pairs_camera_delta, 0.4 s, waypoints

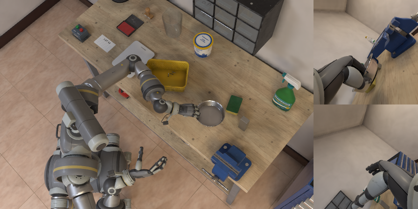R -17 189 1279, 43 -88 20, 85 32 -41, 81, tips 13 -10 103, 18 89 104, 3 90 105, -11 90 102, -24 88 86. L 203 58 1703, 65 23 72, -75 2 66, 0, tips 14 -33 104, 19 -44 105, 6 -41 103, -11 -39 102, -22 -40 91. Camera 1685, -11 -43 -90

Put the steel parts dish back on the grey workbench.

R: position x=+0 y=+0 z=+0 | L: position x=+25 y=+45 z=+46 rotation rx=+1.3 ry=+3.5 rz=+5.1 thumb thumb_x=-4 thumb_y=-28 thumb_z=-15 index index_x=-3 index_y=+19 index_z=-10 middle middle_x=-1 middle_y=+10 middle_z=-7 ring ring_x=+2 ring_y=+5 ring_z=-2 little little_x=+2 little_y=+0 little_z=+0
